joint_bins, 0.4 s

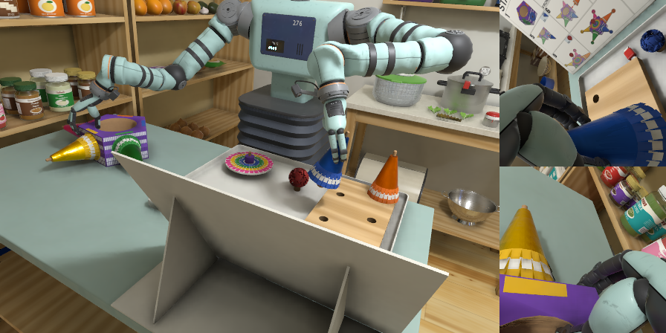R joints 35 29 -4 79 34 -103 82, 578 -394 78, 0 0 -100, 70 -71 0, 36, tips 12 14 104, 18 62 106, 3 64 105. L joints 64 70 -64 114 91 -117 121, 462 319 168, -21 18 -96, -87 -49 9, 36, tips 13 -15 105, 17 -64 105, 3 -63 105. Torso joints 331. Base. Camera 1159 483 470, -78 -43 -45, -50 86 6

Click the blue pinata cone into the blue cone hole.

129 110 146 128 106 88 181 66 128 128 128 128 128 128 128 128 128 138 104 135 132 138 142 156 68 128 128 128 128 128 128 128 128 128 128 128 128 128
